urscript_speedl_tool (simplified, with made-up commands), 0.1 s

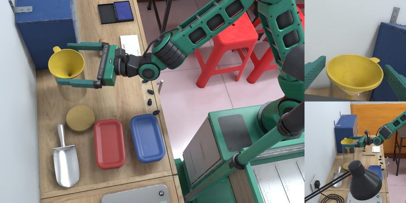R -187 811 531, -98 19 10, 10 0 100, 128. Camera 997, 10 89 45, 99 -12 0

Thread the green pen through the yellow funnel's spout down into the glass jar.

speedl(in_tool([0.027, 0.001, -0.109, 0.00, -0.12, -0.02]), a=5)
rq_move(1)
